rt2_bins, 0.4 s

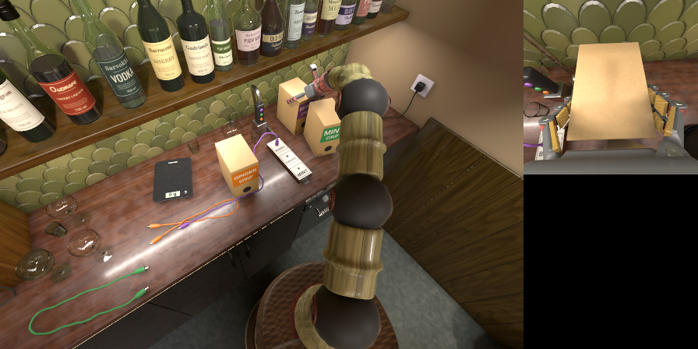R 912 -289 171, 64 18 -75, 27 -96 0, 113. Base. Camera 50 165 921, 54 -16 -83, -29 -96 0

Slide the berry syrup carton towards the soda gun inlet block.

0 128 133 128 127 129 115 48 128 128 128
